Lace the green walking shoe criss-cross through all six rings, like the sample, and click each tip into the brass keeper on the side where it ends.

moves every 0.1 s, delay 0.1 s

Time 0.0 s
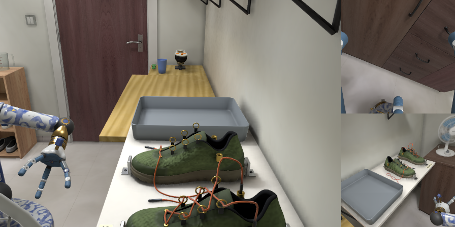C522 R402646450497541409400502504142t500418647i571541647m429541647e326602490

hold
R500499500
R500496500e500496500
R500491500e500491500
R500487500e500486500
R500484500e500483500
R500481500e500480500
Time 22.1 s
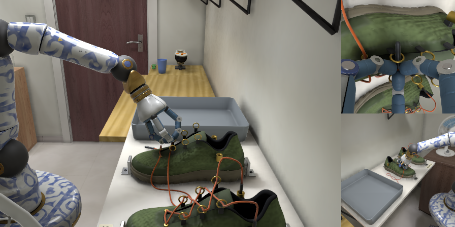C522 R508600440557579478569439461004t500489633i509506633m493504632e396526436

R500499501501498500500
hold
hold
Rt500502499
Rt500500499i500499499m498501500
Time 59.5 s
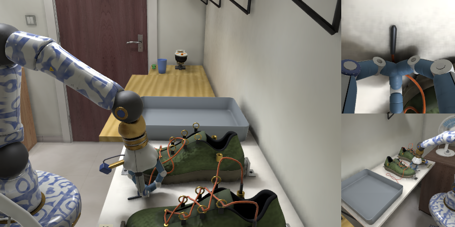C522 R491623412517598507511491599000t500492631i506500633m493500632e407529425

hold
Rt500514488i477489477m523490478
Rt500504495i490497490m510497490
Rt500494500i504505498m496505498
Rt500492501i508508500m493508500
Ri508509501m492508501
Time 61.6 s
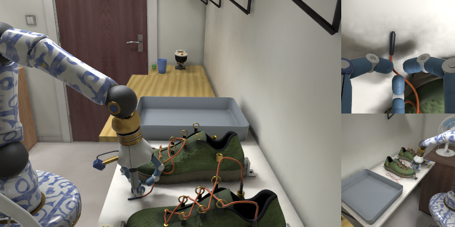C522 R488620411517598507511491599017t500484632i514508633m485509633e404528427

hold
hold
hold
hold
hold
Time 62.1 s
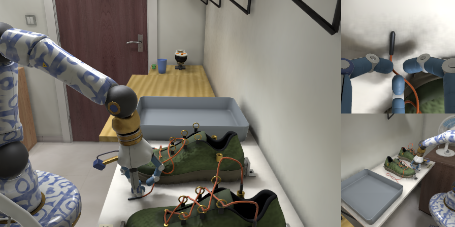C522 R488620411517598507511491599017t500484632i514508633m485509633e404528427

hold
hold
hold
hold
R500502497
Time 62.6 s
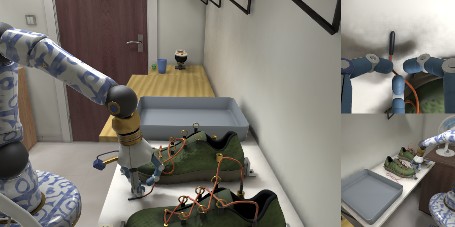C522 R488620411517598507511491599017t500484632i514508633m485509633e404528427

R499504495500501500500
R498507494
R498508494500502499500
R499509496
R499509497500501500500
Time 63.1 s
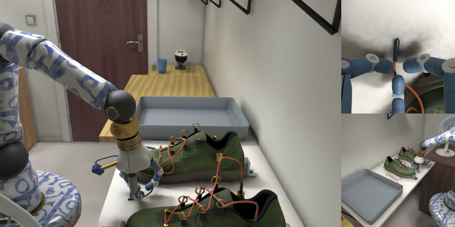C522 R487623408518598507513491599017t500484632i514508633m485509633e405528425

R500507498500501500500
R500504499500502500500
R500502500
hold
hold
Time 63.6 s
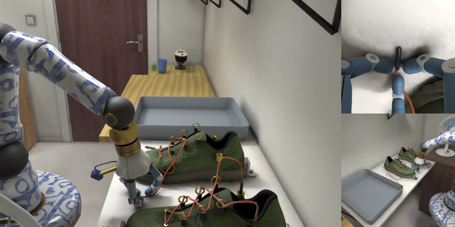C522 R487625408518598507515491598016t500484632i513508632m485509633e406528425

Rt500503501i499499501m502499500
Rt500505501i497498501m504497500
Ri496498501
Rt500501500i499499500m502499500
Rt500502499i498498499m503498498
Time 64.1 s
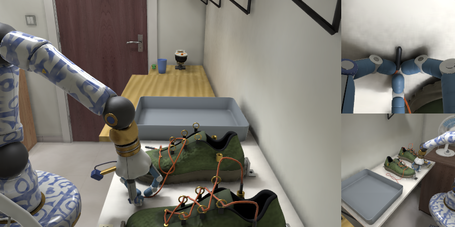C522 R487625408518598506515491598008t500489632i510506632m489506633e406528425

Rt500503498i496497497m505497497
hold
R500498501
R500495501i497498498m502500499
R500490500t500501500i498499499m500501500
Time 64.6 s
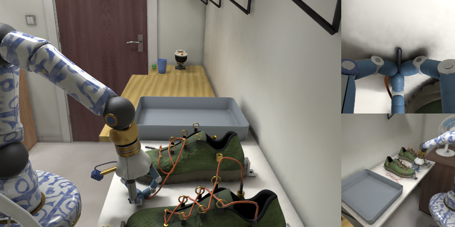C522 R487625408518598507515491598004t500490631i509506631m492504631e405528425

R500487500
R500489500
R500493500i498498499m501500500
hold
hold
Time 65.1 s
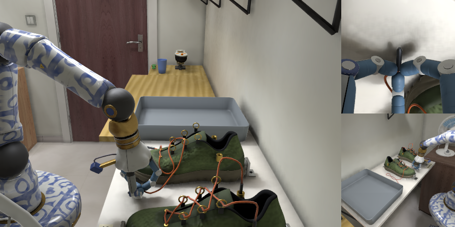C522 R487620408518598507515491598004t500490632i509506632m492505631e404528426

R500499500
hold
hold
R501498500501506499500
R502495501502513499500
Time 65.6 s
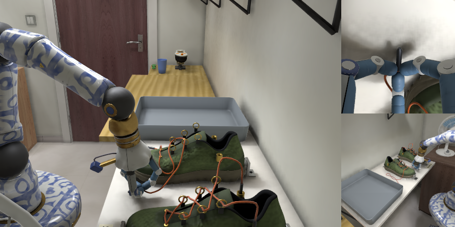C522 R487620408518598507516490598004t500490632i509506632m492505631e403528427

R504490503503517498500
R506487504503518498500
R506486505503519498500
R507485507503519498500
R507485508503519498500
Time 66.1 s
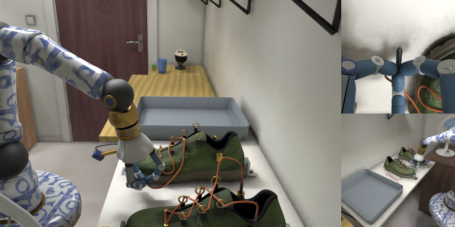C522 R491613410524597504549484585004t500490632i509506632m492505631e401527429

R507485509503519498500
R507486509503519498500t500502499m502499499
R507486510503519498500i497497498
R507486511503519498500t500503499
R507486512503519498500i496497497m503499498
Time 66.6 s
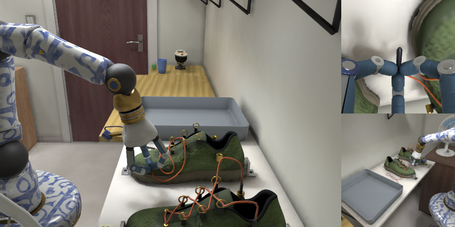C522 R494606415528596501573478564004t500490632i509506632m492504631e399527431

R508487511503519498500
R508488511503519498500
R508488512503519499500i497497498m502499499
R508488513503519498500t500502499m501499499
R508488512503519498500i498498498
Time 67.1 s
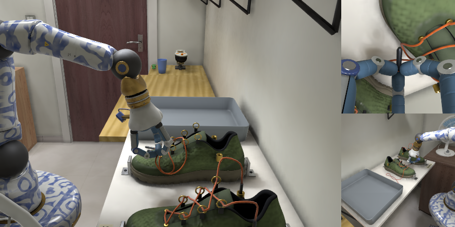C522 R499599421530595495591473533004t500491632i509506632m492505631e399527432

R508489512503519498500t500501500i498498499m501500500
R510489512503519498500m501500500
R510490512503519498500i499498499m500500501
R511490512503520498500
R511491512503519498500i499498499
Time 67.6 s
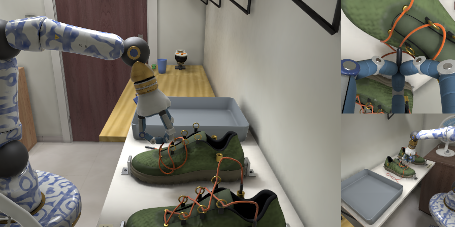C522 R504592428530595488595469494004t500490633i509506633m492505633e404527432

R512492511503519498500
R514493510503519498500
R516495509503519498500
R517497509503519498500
R517499507503519498500
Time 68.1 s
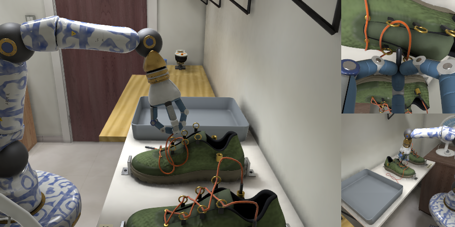C522 R511589433528595483587468463004t500490633i509506633m492505633e414530431

R517501505502519498500
R516502503502518498500
R513502502502515498500
R509502502501508498500
R506501501
